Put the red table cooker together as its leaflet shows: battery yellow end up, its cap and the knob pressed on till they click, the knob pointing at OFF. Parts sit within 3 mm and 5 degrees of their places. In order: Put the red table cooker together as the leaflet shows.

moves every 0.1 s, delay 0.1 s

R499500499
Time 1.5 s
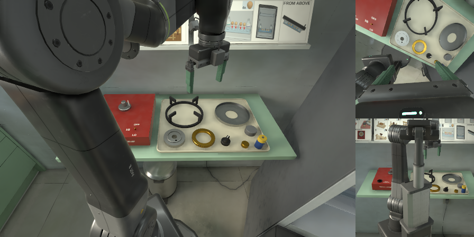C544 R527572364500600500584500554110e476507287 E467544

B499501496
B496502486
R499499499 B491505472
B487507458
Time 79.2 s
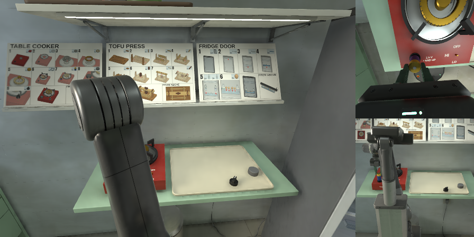C524 R438620395500600500600500508032e474523318 E495524

R501504499
R501504499
R500504499
R501505500
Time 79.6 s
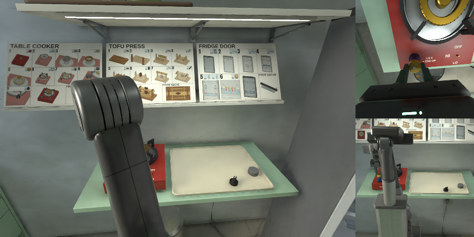C524 R439622394500600500600500508032e474523319 E495524

R501505499
R501504499
R501504499
R501505499
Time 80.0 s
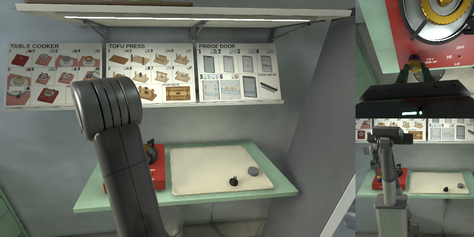C524 R438624395500600500600500508032e473524319 E495524

R501505499
R500504499
R501504499
R501504499
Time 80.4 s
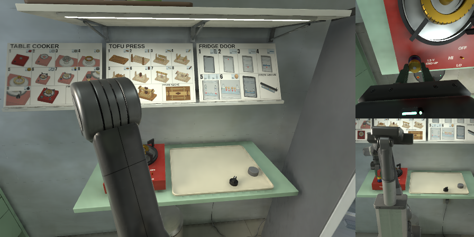C524 R438627395500600500600500508032e473524320 E495524

R501504500
R501505499
R501505499
R501504499
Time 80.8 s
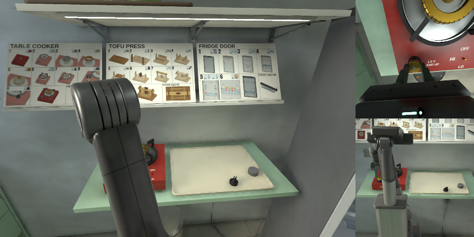C524 R439629395500600500600500508032e472525321 E495524

R501504499
R501504499
R501505499
R500505499
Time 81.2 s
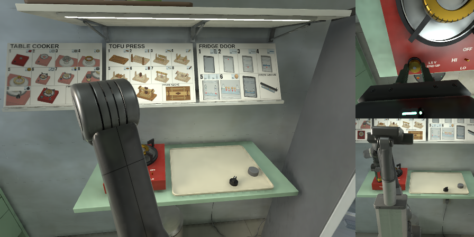C524 R439631395500600500600500508032e471525322 E495524

R500504499
R501502499
hold
hold
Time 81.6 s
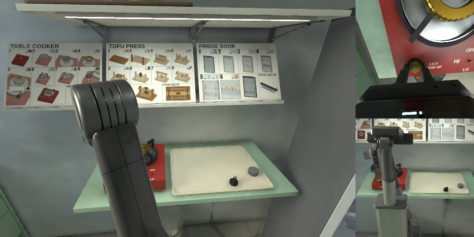C524 R438633395500600500600500508032e471526323 E495524

R501500499501500500511
hold
hold
R501500500
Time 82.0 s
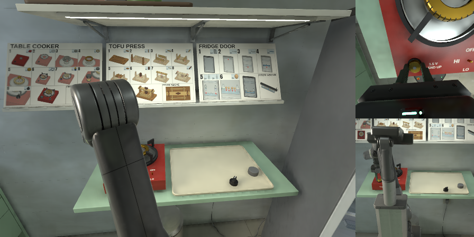C524 R438633395500600501600500508032e471526322 E495524

hold
hold
hold
hold
R501492499
